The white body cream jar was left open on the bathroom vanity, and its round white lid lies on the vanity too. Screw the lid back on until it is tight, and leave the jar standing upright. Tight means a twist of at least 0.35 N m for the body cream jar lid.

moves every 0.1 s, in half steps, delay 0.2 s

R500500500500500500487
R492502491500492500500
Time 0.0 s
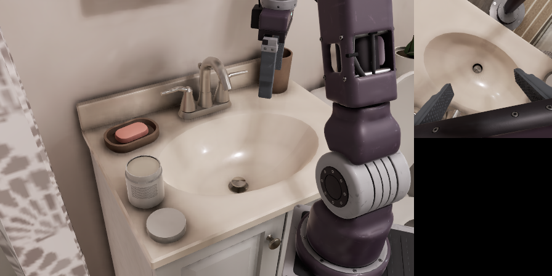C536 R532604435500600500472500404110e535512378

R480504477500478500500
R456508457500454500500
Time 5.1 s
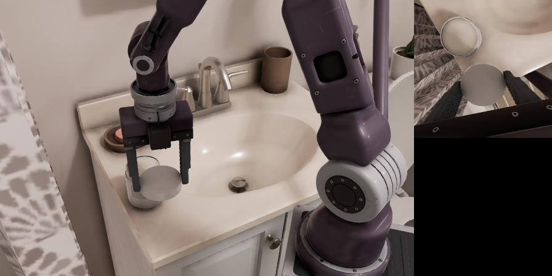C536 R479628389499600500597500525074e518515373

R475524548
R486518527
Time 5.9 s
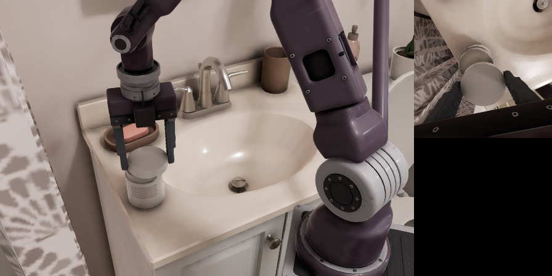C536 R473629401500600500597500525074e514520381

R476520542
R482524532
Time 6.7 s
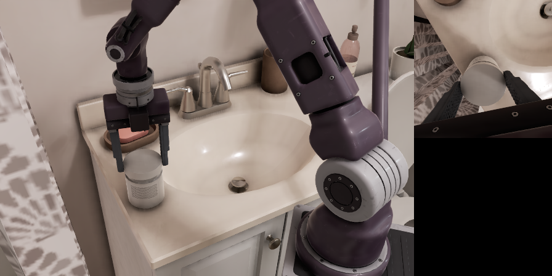C536 R469636407500600500597500525074e510525387

R500510500
hold
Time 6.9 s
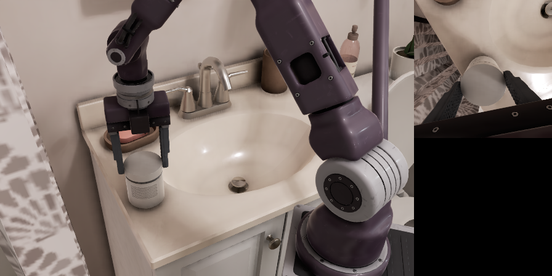C536 R469637407500600500597500525074e509526387

hold
R500512500500530500500
R500514500500562500500
R500514500500592500500
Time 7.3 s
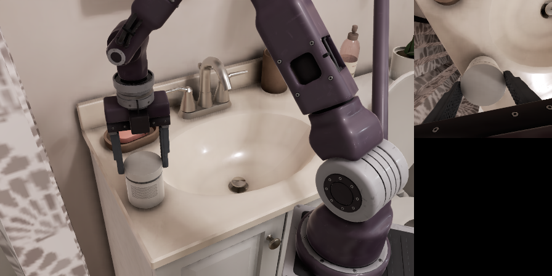C536 R469637407500600500597500525074e509526387

R500514500500610500500e467504468
R500514500500618500500
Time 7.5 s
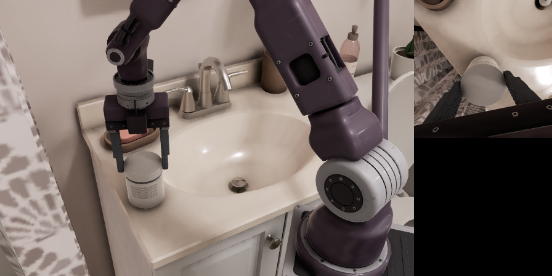C536 R469637407500600500600500506074e508526386

R500514500500620500500
R500514500500620500500
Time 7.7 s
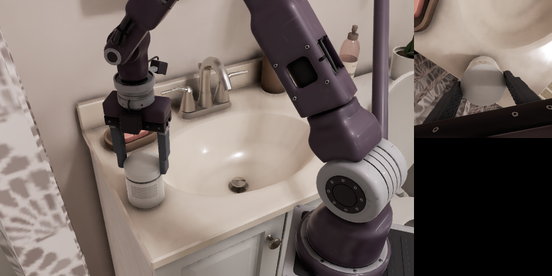C536 R469637407500600500595500469074e506526382

R500514500500622500500
R500514500500622500500
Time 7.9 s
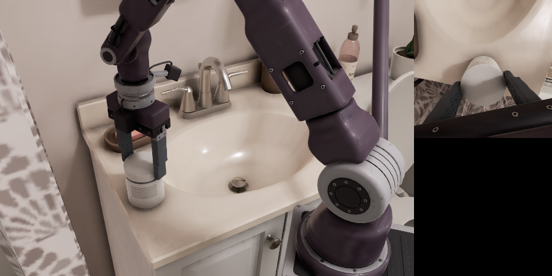C536 R469637407500600500575500434074e503526379

R499514498500620500500
R499514498499620498500
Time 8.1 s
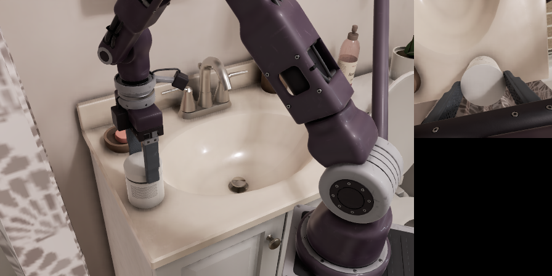C536 R469637407500600500541500409074e501526376

R499514498499622498500
R499514498498622501500
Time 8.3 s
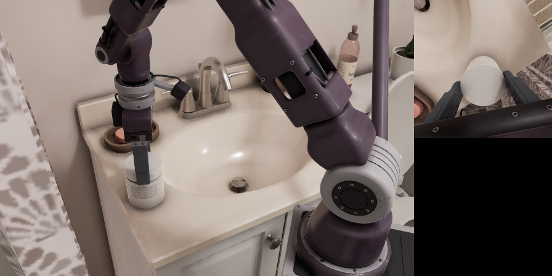C536 R470637407500600500501500400074e498526373

R497514499498622501500
R499514498498622501500
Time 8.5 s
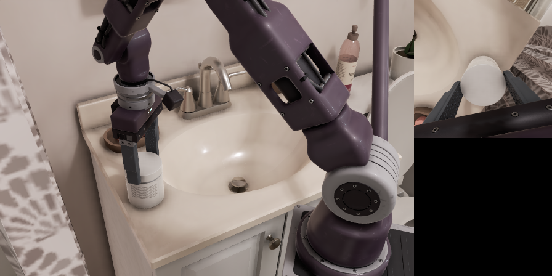C536 R469637407500600500460500409074e496527370

R499514498498622501500
R500514500498620501500
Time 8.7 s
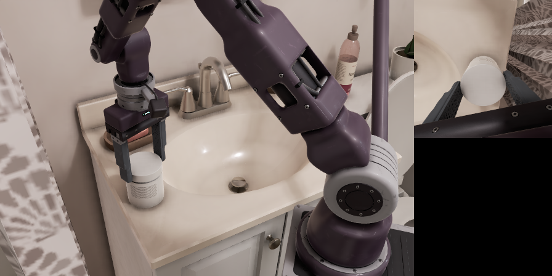C536 R469637407500600501426500433074e493529368

R498514501498622501500
R498514501498620501500
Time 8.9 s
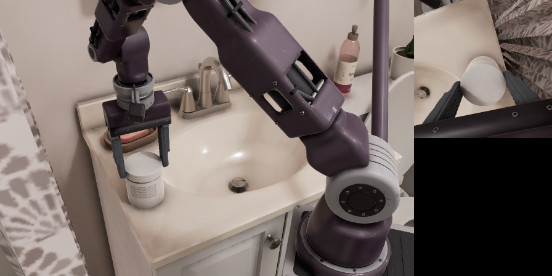C536 R469637406500600500405500469074e491530365

R499514498498618501500
R499514498501602502500
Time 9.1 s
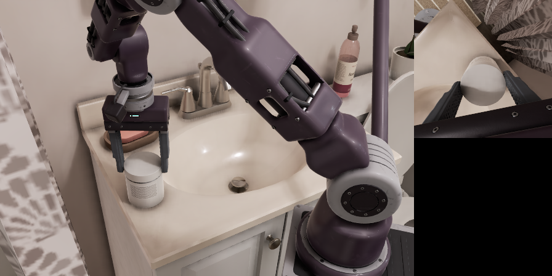C536 R469637407500600500401500511074e488532363

R499514498500584500500
R499514498500548500500
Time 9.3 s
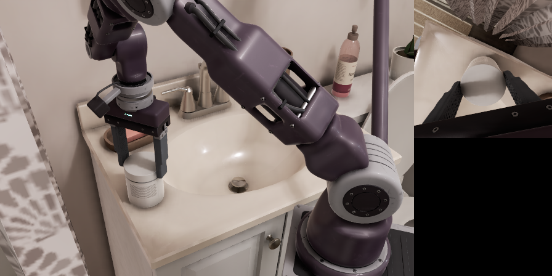C536 R469637407500600500413500549074e486534361

R501514497501520502500
hold
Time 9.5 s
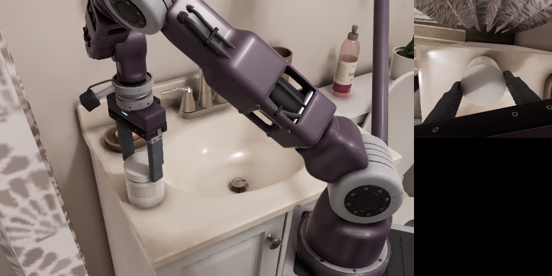C536 R469638407500600500432500573074e484536359

hold
R501516497500516500500e487514494
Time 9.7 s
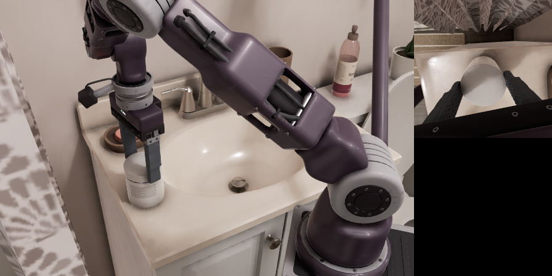C536 R469638407500600500438500578074e484536359

R499516498500532500500
R499518498500540500500
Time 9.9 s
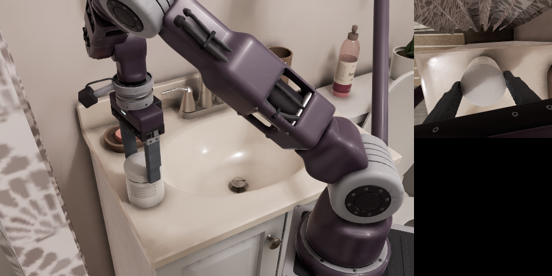C536 R469638407500600500438500579074e484536359

R501520497501542502500
R501522497501542502500
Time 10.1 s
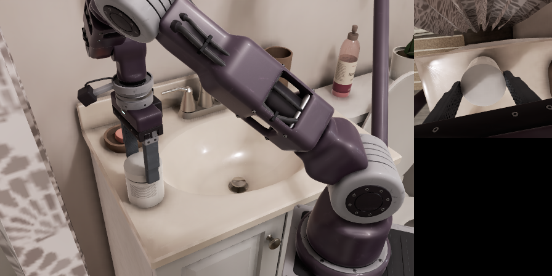C536 R469638407500600500446500584074e483537358

R499522498500542500500
R500500500500500500500
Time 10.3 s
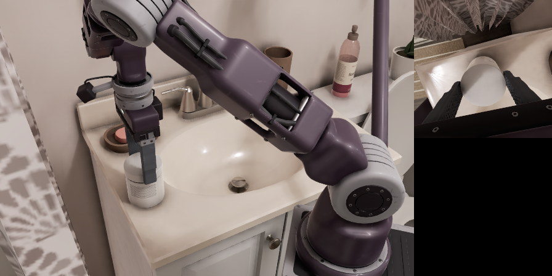C536 R469638407500600500458500591075e482538357

R500500500
hold
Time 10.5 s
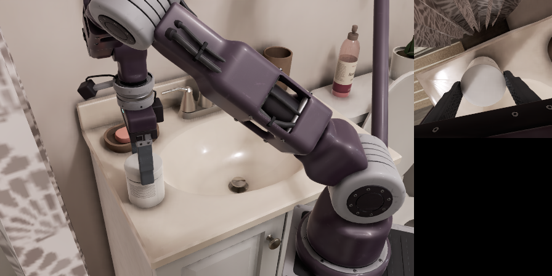C536 R469638407500600500471500596075e481539356

hold
hold
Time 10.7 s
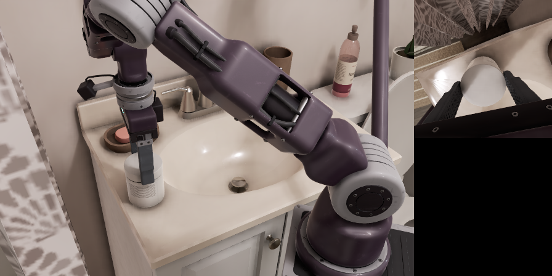C536 R469638407500600500464500593074e482538357

R500502500
R500508500500502500500
R500516500500506500500
R500518500500514500500
R500520500500522500500
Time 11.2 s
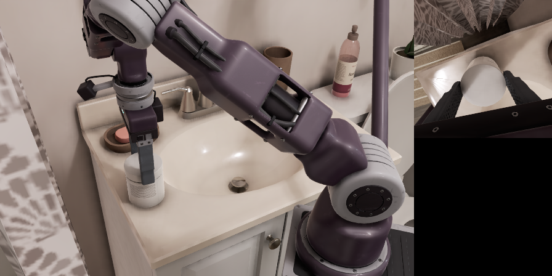C536 R469638407500600500464500593074e482538357

R500522500500528500500
R501522497500532500500
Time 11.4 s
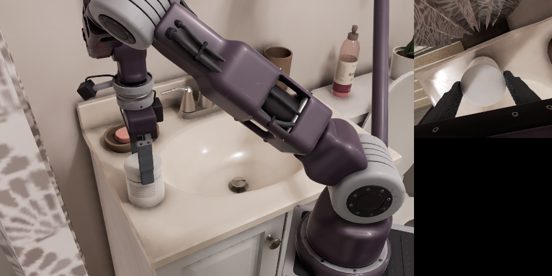C536 R469638407500600500467500595074e482538357

R501522497500532500500
R499522498500532500500
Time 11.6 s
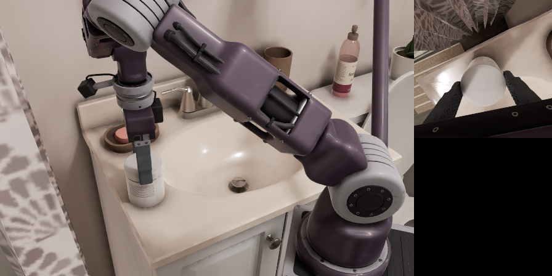C536 R469638407500600500475500597075e481539356

R499522498498522501500
hold
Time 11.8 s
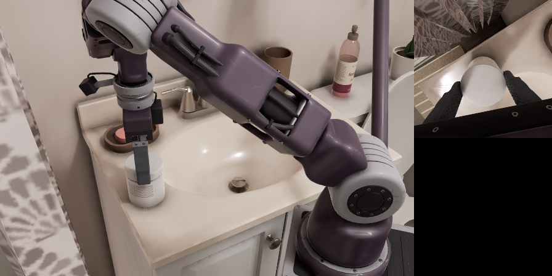C536 R469638407500600500485499599075e481540356

hold
R501516497500504500536
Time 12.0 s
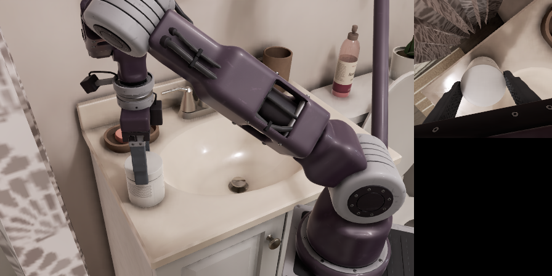C536 R469638408500600500493500600075e480540356

R501510497
R501506497
R501504497
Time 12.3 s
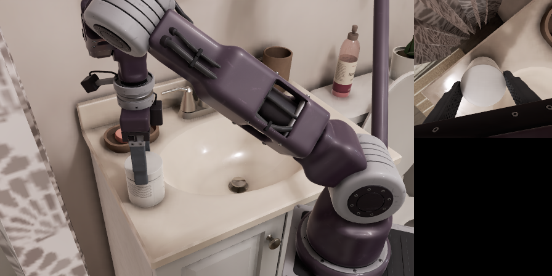C536 R469638408500600501493499600074e480540355

R499502498
hold
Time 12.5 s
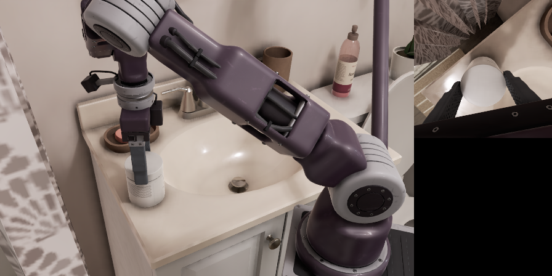C536 R469638407500600500494500600078e480540355

R500492500
R500484500
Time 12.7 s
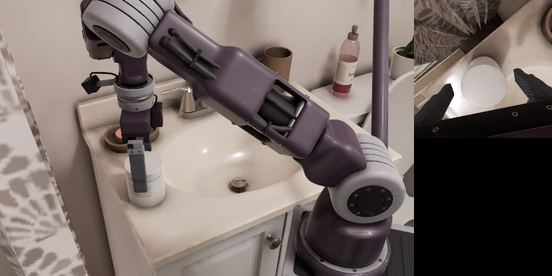C536 R469638407500600500495500600110e480540355

R500470500
R500456500
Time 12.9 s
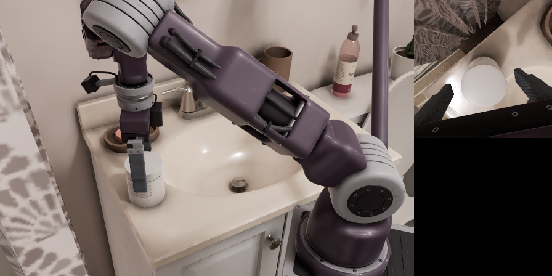C536 R469638407500600500495500600110e480540355

R500440500
R500430500
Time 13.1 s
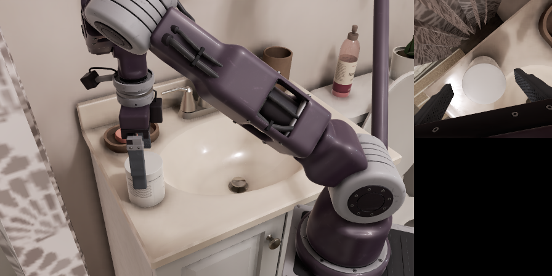C536 R469635407499600500495500600110e481538355

R500422500
R500424500
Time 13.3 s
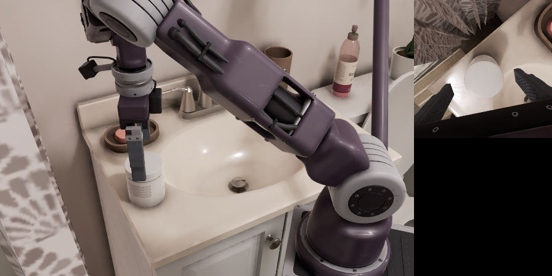C536 R469629407499600500495499600110e484536353

R500440500
R500460500
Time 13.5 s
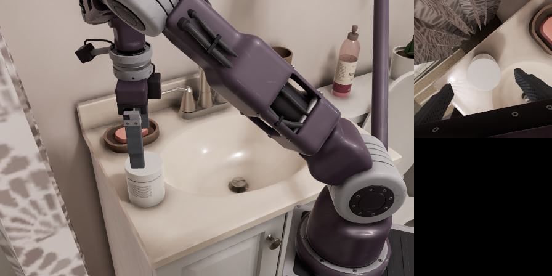C536 R469622407499600501495499600110e486532352

R500480500
hold
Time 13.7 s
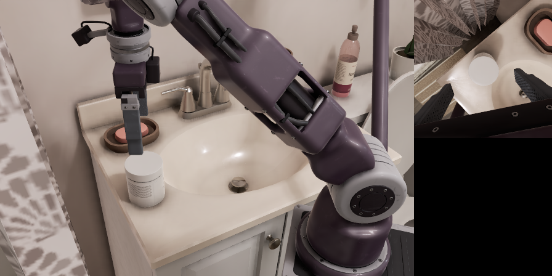C536 R469615407499600501495499600110e489529351

hold
hold
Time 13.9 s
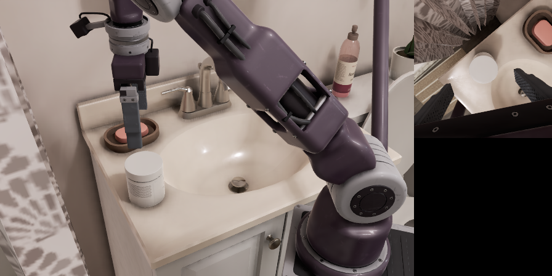C536 R469612407499600501495499600110e490529351

hold
hold
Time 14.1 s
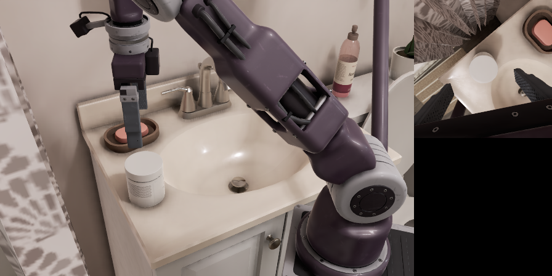C536 R469612407499600500495500600110e490529351

hold
hold
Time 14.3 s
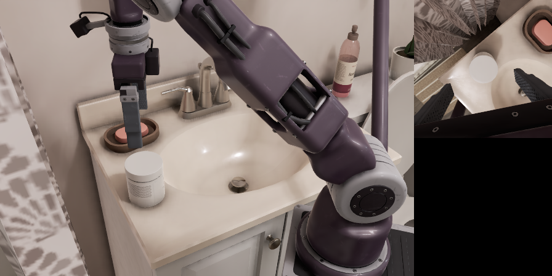C536 R469612407499600500495500600110e490529351

hold
hold
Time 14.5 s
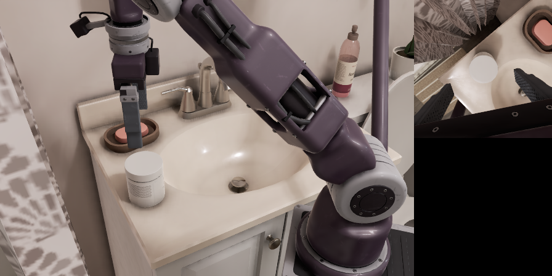C536 R469612407499600500495500600110e490529351

hold
hold
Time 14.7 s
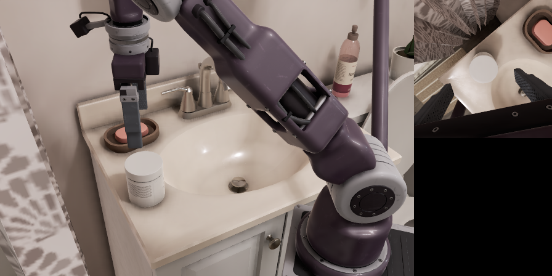C536 R469612407499600500495500600110e490529351

done
